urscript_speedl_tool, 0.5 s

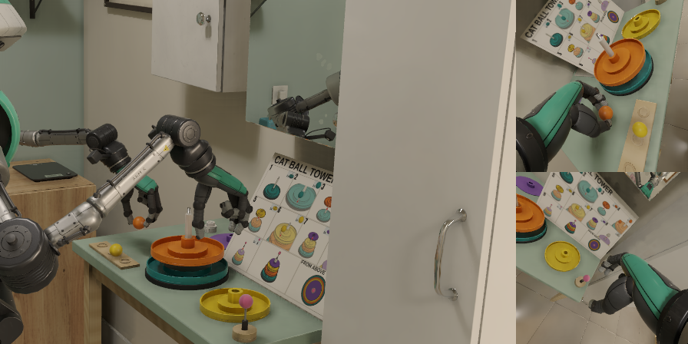R -51 465 1449, -1 100 0, 80 1 60, 62, tips 15 8 124, 24 84 125, 6 86 125, -10 40 66, -21 39 60. L -260 602 1915, -1 100 0, -99 -1 17, 25, tips 15 -25 124, 24 -66 125, 6 -64 125, -10 -42 56, -22 -41 51. Base. Camera 696, 1 24 97, 100 -5 0

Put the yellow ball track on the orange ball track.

speedl(in_tool([0.108, 0.131, 0.146, 0.00, 0.01, -0.56]), a=5) # right
rq_move(95) # right
set_thumb([0.000, -0.005, 0.000]) # right
set_index([0.000, 0.002, 0.000]) # right
set_middle([0.000, 0.000, 0.000]) # right
set_ring([0.000, 0.000, 0.000]) # right
set_little([0.000, 0.000, 0.000]) # right
speedl(in_tool([0.033, -0.211, -0.031, 0.01, 0.00, -0.06]), a=5) # left
rq_move(229) # left
set_thumb([0.000, 0.000, 0.000]) # left
set_index([0.000, 0.000, 0.000]) # left
set_middle([0.000, 0.000, 0.000]) # left
set_ring([0.000, 0.000, 0.000]) # left
set_little([0.000, 0.000, 0.000]) # left
set_base([0.000, 0.000, 0.000])
